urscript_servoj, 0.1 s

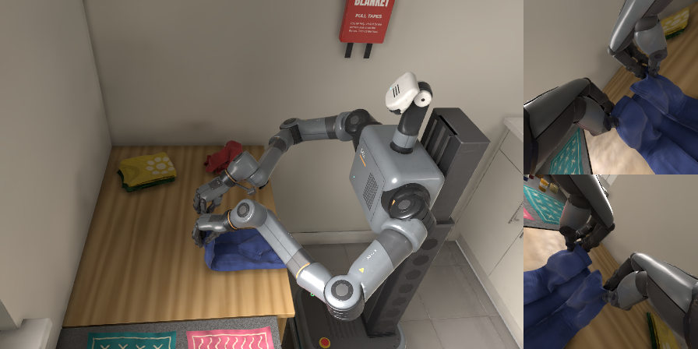R joints 44 46 -53 109 25 -61 48, 638 -69 139, 24 0 -97, 90 37 22, 0, tips 16 36 124, 24 52 125, 6 52 125, -13 47 121. L joints 54 48 -63 108 26 -59 56, 642 45 138, 23 0 -97, -90 37 -22, 0, tips 16 -37 124, 24 -54 125, 6 -52 126, -13 -48 121. Torso joints 577. Base. Camera 649 913 1156, -15 -75 -65, -99 13 8
servoj([0.7687, 0.8071, -0.9188, 1.9107, 0.4278, -1.0714, 0.8296]) # right
rq_move(255) # right
set_thumb([0.016, 0.036, 0.124]) # right
set_index([0.024, 0.052, 0.125]) # right
set_middle([0.006, 0.052, 0.125]) # right
set_ring([-0.013, 0.047, 0.121]) # right
servoj([0.9373, 0.8410, -1.1065, 1.8766, 0.4592, -1.0244, 0.9772]) # left
rq_move(255) # left
set_thumb([0.016, -0.037, 0.124]) # left
set_index([0.024, -0.054, 0.125]) # left
set_middle([0.006, -0.052, 0.126]) # left
set_ring([-0.013, -0.048, 0.121]) # left
set_torso([0.577])
set_base([0.000, 0.000, 0.0000])

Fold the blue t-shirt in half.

servoj([0.7630, 0.8155, -0.9154, 1.9318, 0.4218, -1.0800, 0.8346]) # right
set_thumb([0.021, 0.070, 0.107]) # right
set_index([0.022, 0.029, 0.114]) # right
set_middle([0.006, 0.041, 0.119]) # right
servoj([0.9334, 0.8502, -1.1033, 1.8978, 0.4522, -1.0339, 0.9833]) # left
set_thumb([0.022, -0.070, 0.107]) # left
set_index([0.022, -0.033, 0.115]) # left
set_middle([0.006, -0.039, 0.119]) # left
set_ring([-0.012, -0.048, 0.121]) # left
set_base([-0.014, 0.000, -0.0001])
